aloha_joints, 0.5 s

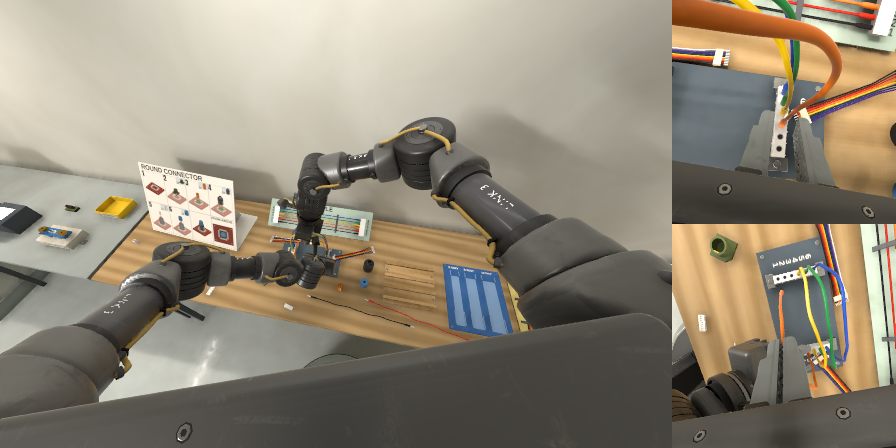R joints 84 -1 -112 75 -55 -2 97, 535 36 203, 7 20 -98, 94 -33 0, 2. L joints 54 8 -111 78 -9 -51 102, 528 -26 63, 60 -26 -76, -41 -91 -1, 20. Torso joints 923. Base. Camera 123 -10 830, 59 -8 -80, -14 -99 0
[0.937, 0.136, -1.940, 1.358, -0.166, -0.882, 1.779, 0.18, 1.457, -0.022, -1.961, 1.317, -0.959, -0.042, 1.685, 0.02, 0.923, 0.000, 0.000, 0.000]

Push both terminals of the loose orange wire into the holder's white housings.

[0.942, 0.205, -1.959, 1.503, -0.154, -0.982, 1.766, 0.18, 1.457, -0.023, -1.961, 1.315, -0.959, -0.042, 1.685, 0.00, 0.923, 0.000, 0.000, 0.000]
